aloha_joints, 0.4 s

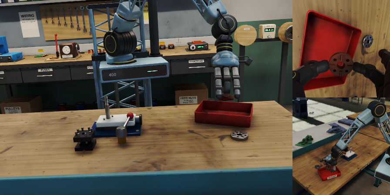R joints -38 29 5 116 -51 33 104, 602 356 88, 42 -14 -90, 86 -27 44, 48, tips 0 -38 162, 30 95 176, 0 34 164, -30 94 176. Torso joints 491. Base. Camera 1552 -54 410, -95 11 -29, 13 99 -6
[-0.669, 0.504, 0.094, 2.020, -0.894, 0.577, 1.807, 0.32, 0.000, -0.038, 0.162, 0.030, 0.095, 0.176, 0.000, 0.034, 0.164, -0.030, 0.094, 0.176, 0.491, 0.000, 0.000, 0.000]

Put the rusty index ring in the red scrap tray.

[-0.603, 0.471, 0.123, 2.083, -0.994, 0.414, 1.596, 0.22, 0.000, -0.017, 0.153, 0.030, 0.095, 0.176, 0.000, 0.005, 0.152, -0.030, 0.094, 0.176, 0.491, 0.000, 0.000, 0.000]
